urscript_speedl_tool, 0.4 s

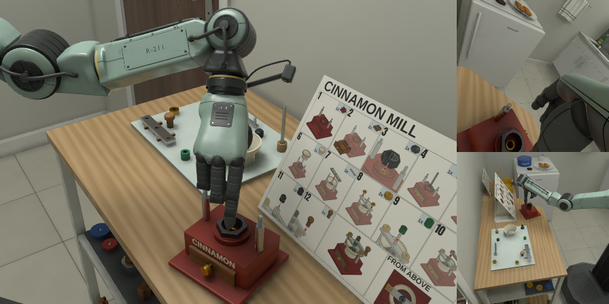R 4 512 647, 0 100 0, -17 0 -99, 69, tips 19 0 150, 26 115 152, 6 61 122, -13 48 79. Base. Camera 668, 0 55 83, 100 0 0

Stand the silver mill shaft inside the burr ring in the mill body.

speedl(in_tool([0.000, 0.000, 0.000, 0.00, 0.00, 0.00]), a=5)
rq_move(73)
set_thumb([-0.001, -0.009, -0.004])
set_index([-0.012, 0.006, -0.004])
set_middle([0.001, -0.002, -0.033])
set_ring([0.000, 0.000, 0.000])
set_base([0.000, 0.000, 0.000])
